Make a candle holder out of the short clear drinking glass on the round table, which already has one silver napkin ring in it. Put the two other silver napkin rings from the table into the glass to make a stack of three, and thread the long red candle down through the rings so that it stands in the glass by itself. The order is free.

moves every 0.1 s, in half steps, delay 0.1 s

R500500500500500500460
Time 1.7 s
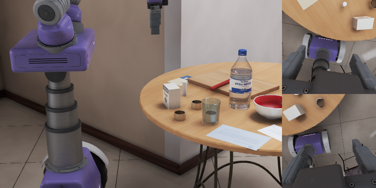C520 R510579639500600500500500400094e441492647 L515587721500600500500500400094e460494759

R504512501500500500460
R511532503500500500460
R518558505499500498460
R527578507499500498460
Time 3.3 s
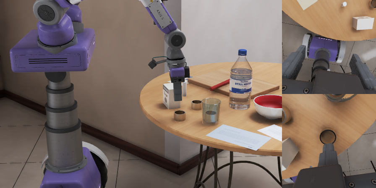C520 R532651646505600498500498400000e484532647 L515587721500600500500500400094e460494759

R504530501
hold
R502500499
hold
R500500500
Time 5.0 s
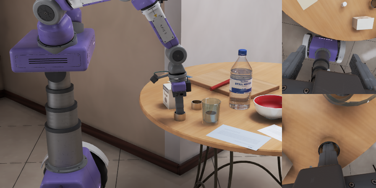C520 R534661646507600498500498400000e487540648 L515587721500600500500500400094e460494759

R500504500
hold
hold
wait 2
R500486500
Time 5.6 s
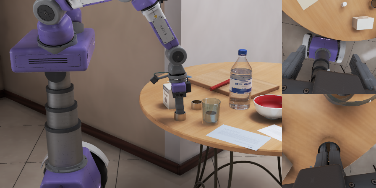C520 R534661646507600498500498400007e487541648 L515587721500600500500500400094e460494759

R502464499
R508438498
R514420496
R526412491
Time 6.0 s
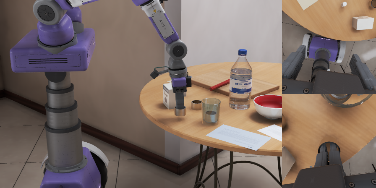C520 R535652646507600498500498400007e484532648 L515587721500600500500500400094e460494759

R542414486
R563430479
R578454473
R579486472
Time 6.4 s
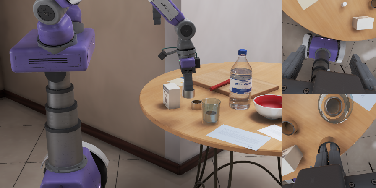C520 R546635642507600498500498400008e483531647 L515587721500600500500500400094e460494759

R574510474
R555520481
R536518486
R519510493
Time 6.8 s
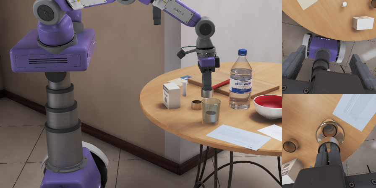C520 R559637637506600498500498400008e489546649 L515587721500600500500500400094e460494759

hold
hold
hold
R501514498
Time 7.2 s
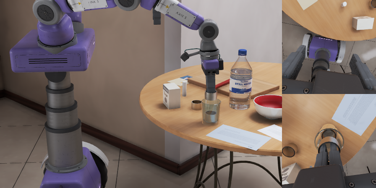C520 R561637637507600498500498400008e489548649 L515587721500600500500500400094e460494759

R503532497
R502546499
R502550499
R500542500
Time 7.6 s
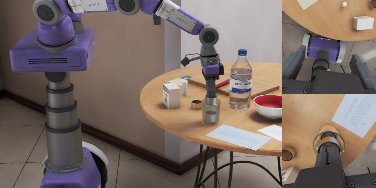C520 R561645636507600498500498400008e491555649 L515587721500600500500500400094e460494759

R500528500
R500518500
R500512500500500500495
R500510500
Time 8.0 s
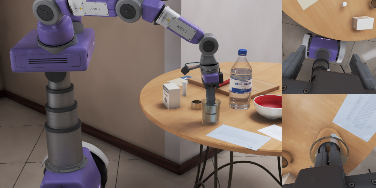C520 R561651636507600498500498400008e491559650 L515587721500600500500500400094e460494759

R500506500
hold
hold
R500500500
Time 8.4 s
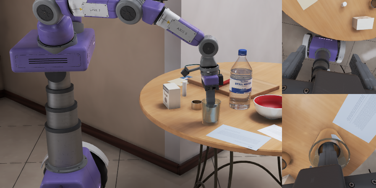C520 R561652636507600498500498400000e491560650 L515587721500600500500500400094e460494759

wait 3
R500480500
R499458502
R496438518
R490436540
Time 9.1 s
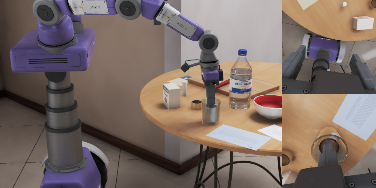C520 R561644638507600498500498400000e490552650 L515587721500600500500500400094e460494759

R484462571501500502500
R476500596e502458531
R475526604501500502500
R478538601
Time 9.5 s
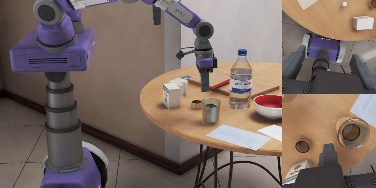C520 R556641656506600498500498400000e490541656 L515587721500600500500500400094e460494759

R479550589501500502500
R483556573
R489552544
R495540520
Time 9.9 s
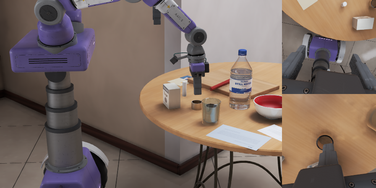C520 R553653672505600498500498400000e493545665 L515587721500600500500500400094e460494759

R499522504
hold
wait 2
R500502500
R500506500
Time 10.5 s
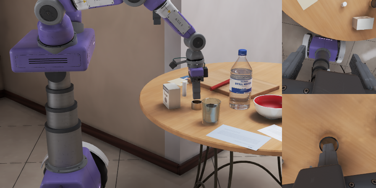C520 R553655673505600498500498400000e494547665 L515587721500600500500500400094e460494759

R502510499
R502512499
R501512502
R501512502
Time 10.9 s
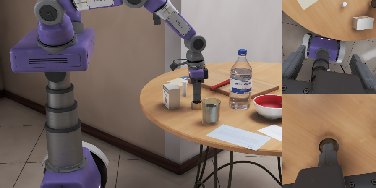C520 R553658673505600499500499400000e494549666 L515587721500600500500500400094e460494759

R500512500
R500512500
R502510499
R502510499500500500512
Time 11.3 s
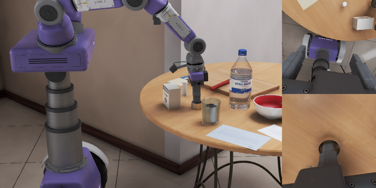C520 R553660673505600499500499400000e495551666 L515587721500600500500500400094e460494759

R500508500
hold
hold
hold
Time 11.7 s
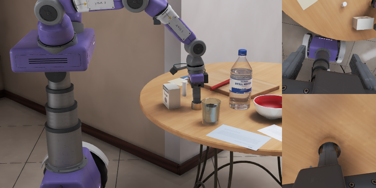C520 R553661673505600499500499400001e495552666 L515587721500600500500500400094e460494759

hold
hold
hold
R499482498
R501460496
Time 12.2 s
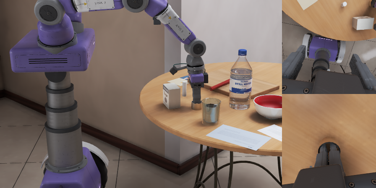C520 R553660673505600499500499400007e495551666 L515587721500600500500500400094e460494759

R504436484
R508422469
R513418449
R515424434
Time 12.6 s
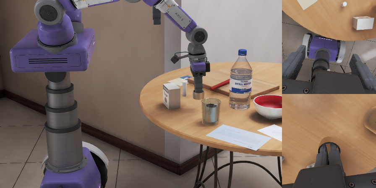C520 R555644666505600498500498400007e492541661 L515587721500600500500500400094e460494759

R519442416
R520462407
R520486407
R520504414
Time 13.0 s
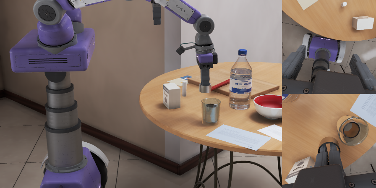C520 R559635647505600499500499400007e489542652 L515587721500600500500500400094e460494759

R515512434
R511510458
R505506480
hold
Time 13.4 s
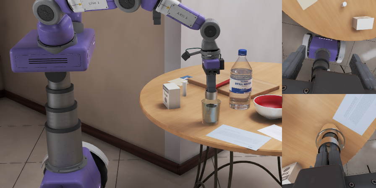C520 R561638637505600499500499400007e490550649 L515587721500600500500500400094e460494759

hold
hold
hold
R502512499
R502526499
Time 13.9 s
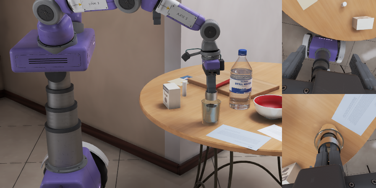C520 R561638636505600498500498400007e490551649 L515587721500600500500500400094e460494759

R500530500
R500522500
R500516500
R500512500500500500495
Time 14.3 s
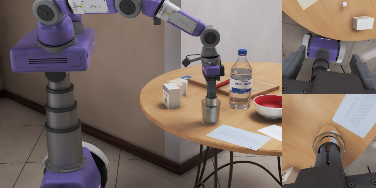C520 R561644636505600499500499400007e491555650 L515587721500600500500500400094e460494759

R500508500
R500506500
hold
hold
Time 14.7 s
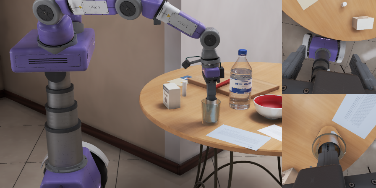C520 R561645636505600499500499400000e491556650 L515587721500600500500500400094e460494759

hold
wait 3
R500480500
R499460504
R498442521503492495500
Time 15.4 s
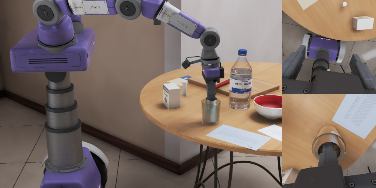C520 R561642636505600498500498400000e490552650 L515587721500600500500500400094e460494759

R496438545504484493540
R493456572505478488540
R489484596506476486540
R490504606506476486540
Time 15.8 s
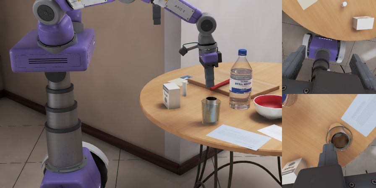C520 R560632649512599503513501401007e487536650 L515587721500600500500500400094e460494759

R493512610506474486527e495476514
R499516610506474486500e503492518
R509516608506474486500e510502528
R519516607506474486500
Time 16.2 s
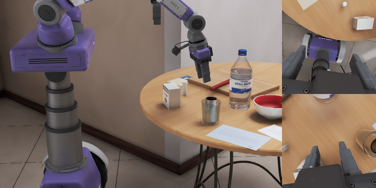C520 R559634672522597511532503405042e488533655 L515587721500600500500500400094e460494759

R529516606508474485500
R540516601508476485500
R549516596506476486500
R555518595506474486500
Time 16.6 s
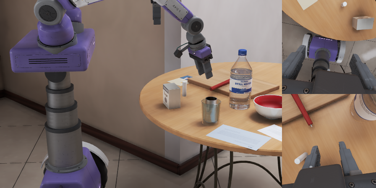C520 R566638695529593521550504413042e492541664 L515587721500600500500500400094e460494759

R556522590506474486500
R551532579506476486500
R543540567506478486500
R528542542505484488500
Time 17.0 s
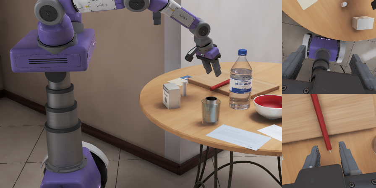C520 R578644714534589531566502424042e496559673 L515587721500600500500500400094e460494759

R511536518504490493500
R503520503
hold
hold
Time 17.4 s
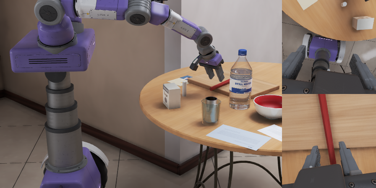C520 R580650718535587535570500429042e496566674 L515587721500600500500500400094e460494759

R502516499
R502530501
R502536501
R502532501
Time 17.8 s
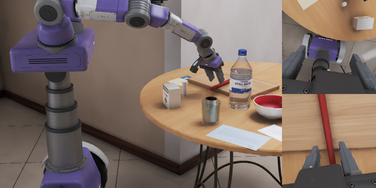C520 R581654718535587535570500429042e496571676 L515587721500600500500500400094e460494759

R500524500
R500516500
hold
hold
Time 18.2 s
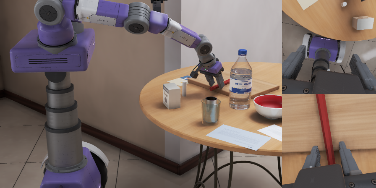C520 R581659718535587535570500429042e495576678 L515587721500600500500500400094e460494759

hold
R499500498500500500460
R499500498500500500460
R500500500500500500460
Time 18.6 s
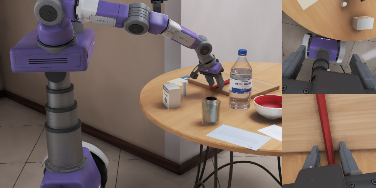C520 R581659718535587535570500429042e495575678 L515587721500600500500500400094e460494759

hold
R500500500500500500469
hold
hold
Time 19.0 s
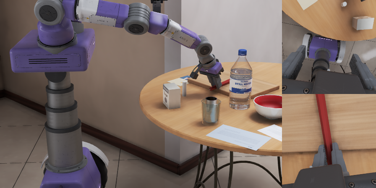C520 R581659718535587535570500429015e495575678 L515587721500600500500500400094e460494759

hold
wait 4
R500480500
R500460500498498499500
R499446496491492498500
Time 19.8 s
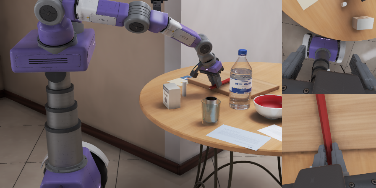C520 R581655718536587535571499429015e496571676 L515587721500600500500500400094e460494759

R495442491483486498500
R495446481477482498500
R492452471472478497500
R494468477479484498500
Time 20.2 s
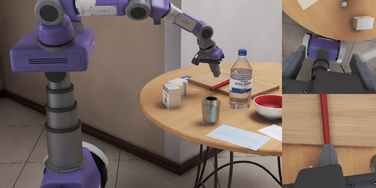C520 R580643714534591525579487440000e496558676 L515587721500600500500500400094e460494759

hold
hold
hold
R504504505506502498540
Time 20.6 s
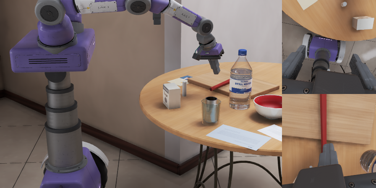C520 R579641713533592522581485443000e496556676 L515587721500600500500500400094e460494759

R507508511511504495540
R511516518519506493540
R515520525525508491540
R518524526528508490533
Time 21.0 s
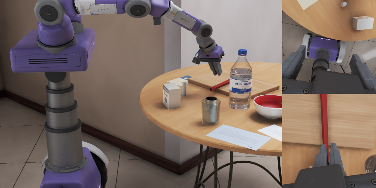C520 R581644717539586532577489438023e496560673 L515587721500600500500500400094e460494759

R520522528530508490500
R519522526530510490500
R516518522526510491500
R511514518519506493500
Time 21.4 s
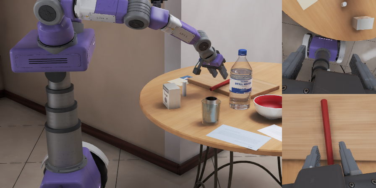C520 R585649722547575547572498431042e495572670 L515587721500600500500500400094e460494759

R509508510513504494500
R505504505
hold
hold
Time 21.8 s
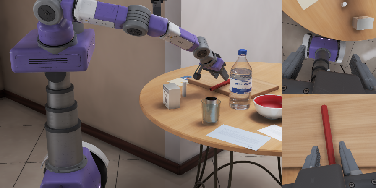C520 R587650724550571550571500429042e495576670 L515587721500600500500500400094e460494759

hold
R501514502
R502528501
R501532504
R502526501
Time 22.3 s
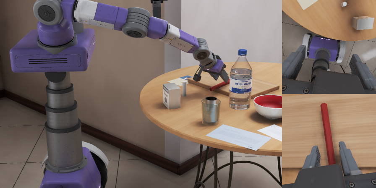C520 R587654724550571550571500430042e494581673 L515587721500600500500500400094e460494759

R500520500
R500514500
R500508500
R500504500
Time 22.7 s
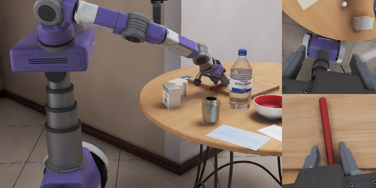C520 R587658724550571550571500430042e493584675 L515587721500600500500500400094e460494759

hold
R499500498500500500460
R499500498500500500460
R502500499500500500460
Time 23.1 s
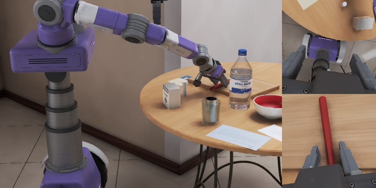C520 R587658724550571550571500430042e493584675 L515587721500600500500500400094e460494759

hold
R500500500500500500472
R498500501
hold
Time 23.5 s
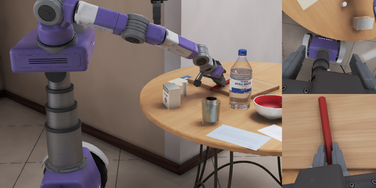C520 R587658724550571550571500430016e493584675 L515587721500600500500500400094e460494759

hold
hold
R502480499
R502458499
R499444496492494500500
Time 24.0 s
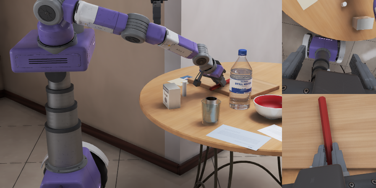C520 R587655724550571550571500429016e494580673 L515587721500600500500500400094e460494759

R495440495482486501500
R495436491475482501500
R494438485471480500500
R491442475469480500500
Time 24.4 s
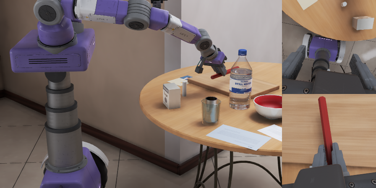C520 R586642722545578544578490438016e496564672 L515587721500600500500500400094e460494759

R488446470469478500500
R486448464471478500500
R486452458471480500500
R485454454469480500500
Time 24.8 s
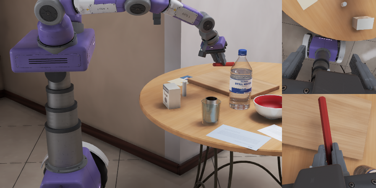C520 R584630715539586532586477455016e495551671 L515587721500600500500500400094e460494759

R485458452469478500500
R484460448469478500500
R483464445471480502500
R482466443471480502500
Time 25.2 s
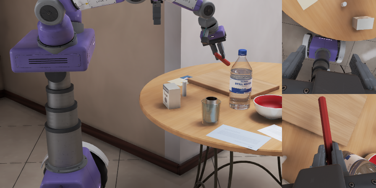C520 R580621704535592517592469476016e493541669 L515587721500600500500500400094e460494759

R482470441469480500500
R482472441469478500500
R481474439469478500500
R481476437471480500500
